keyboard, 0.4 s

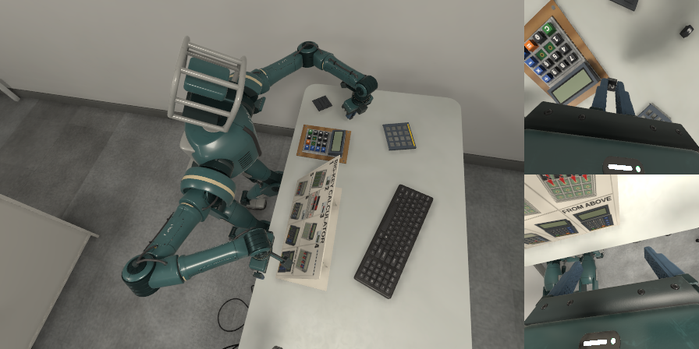R -102 948 182, 0 100 0, -26 0 -96, 110. L 268 1018 799, -9 98 18, 89 0 46, 15. Base. Camera 1134, -11 88 46, 99 12 0

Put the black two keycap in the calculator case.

L> a14 r7 s4 e5 x3
